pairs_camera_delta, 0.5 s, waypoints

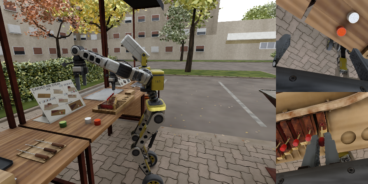R -248 -31 1527, 1 97 26, 29 -25 92, 11. L -348 -39 928, 1 97 26, -4 -26 97, 110. Base. Camera 518, -1 -97 -26

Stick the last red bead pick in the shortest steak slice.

R: position x=+2 y=+13 z=+2 rotation rx=+2.1 ry=-0.5 rz=+1.6 grip=-3 | L: position x=+0 y=+0 z=+0 | base forward=+0 left=+0 turn_left=+0.0
